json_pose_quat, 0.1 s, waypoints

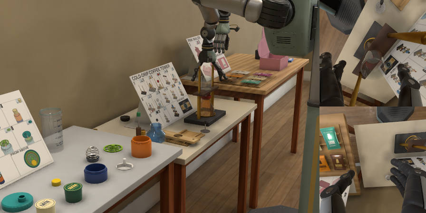R 516 -374 330, 0 0 -100, 0 100 0, 86, tips 0 -53 145, 23 51 147, 0 51 147, -23 51 147. L 486 -88 221, 0 1 -100, 87 49 0, 126, tips 0 72 147, 23 -95 135, 0 -73 147, -23 -95 135. Base. Camera -408 1949 732, 48 -83 -29, -87 -50 -1
{"right": {"position": [0.516, -0.374, 0.330], "rotation": [0.001, 0.000, -1.000, -0.002], "gripper": 0.086, "thumb": [0.000, -0.053, 0.145], "index": [0.023, 0.051, 0.147], "middle": [0.000, 0.051, 0.147], "ring": [-0.023, 0.051, 0.147]}, "left": {"position": [0.486, -0.088, 0.221], "rotation": [0.002, -0.503, -0.864, -0.003], "gripper": 0.126, "thumb": [0.000, 0.072, 0.147], "index": [0.023, -0.095, 0.135], "middle": [0.000, -0.073, 0.147], "ring": [-0.023, -0.095, 0.135]}, "base": [0.000, 0.000, 0.000]}

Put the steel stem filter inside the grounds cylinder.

{"right": {"position": [0.516, -0.374, 0.331], "rotation": [0.000, 0.000, -1.000, 0.000], "gripper": 0.087}, "left": {"position": [0.485, -0.088, 0.221], "thumb": [0.000, 0.075, 0.145], "index": [0.023, -0.102, 0.130], "ring": [-0.023, -0.102, 0.130]}}
